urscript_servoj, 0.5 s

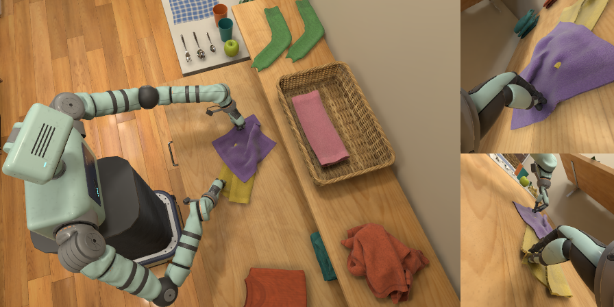R joints 36 42 -47 106 47 -47 31, 497 -73 822, 21 21 -96, 69 66 29, 0, tips 11 33 106, 19 44 106, 1 44 106. L joints 59 26 -27 42 93 -68 -34, 654 164 813, 4 -6 -100, -57 82 -7, 0, tips 11 -47 101, 18 -37 103, 4 -32 102. Torso joints 248. Base. Camera 472 -469 2130, 8 37 -93, 96 -29 -4
servoj([0.6332, 0.7324, -0.8212, 1.8480, 0.8164, -0.8119, 0.5387]) # right
rq_move(255) # right
set_thumb([0.011, 0.033, 0.106]) # right
set_index([0.019, 0.044, 0.106]) # right
set_middle([0.001, 0.044, 0.106]) # right
servoj([1.0345, 0.4480, -0.4793, 0.7413, 1.6267, -1.1869, -0.5877]) # left
rq_move(255) # left
set_thumb([0.011, -0.047, 0.101]) # left
set_index([0.018, -0.037, 0.103]) # left
set_middle([0.004, -0.032, 0.102]) # left
set_torso([0.248])
set_base([0.000, 0.000, 0.0000])

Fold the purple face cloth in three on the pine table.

servoj([0.4630, 0.4554, -0.7515, 1.9927, 0.4537, -1.2850, 0.9631]) # right
set_thumb([0.016, 0.063, 0.091]) # right
set_index([0.015, 0.023, 0.097]) # right
set_middle([0.005, 0.033, 0.101]) # right
servoj([1.0349, 0.4464, -0.4788, 0.7369, 1.6266, -1.1849, -0.5920]) # left
set_thumb([0.015, -0.061, 0.093]) # left
set_index([0.015, -0.024, 0.097]) # left
set_middle([0.004, -0.029, 0.100]) # left
set_base([0.000, 0.000, -0.0001])
